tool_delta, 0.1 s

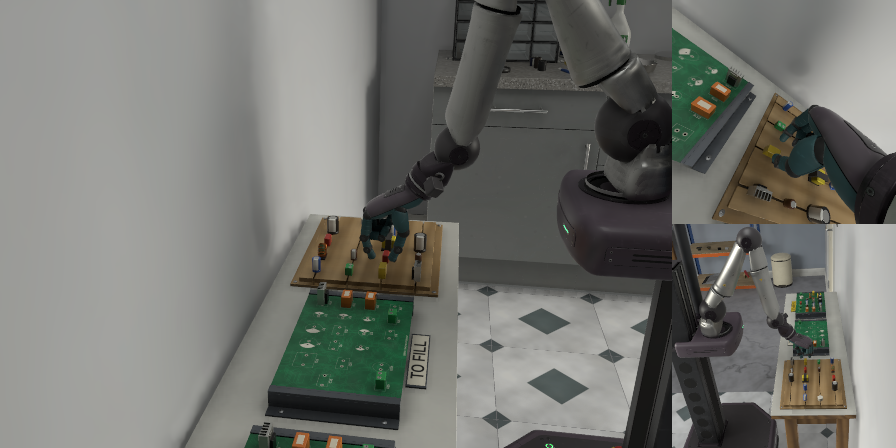R 81 540 1123, -4 100 1, -98 -4 21, 11, tips 15 28 125, 15 65 125, 6 43 74, -10 40 66, -22 39 60. Base. Camera 586, 0 39 92, 100 1 0

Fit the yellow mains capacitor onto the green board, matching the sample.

R499499502500500500501t500500500i499500500m500500500r500500500l501500499 B500500500
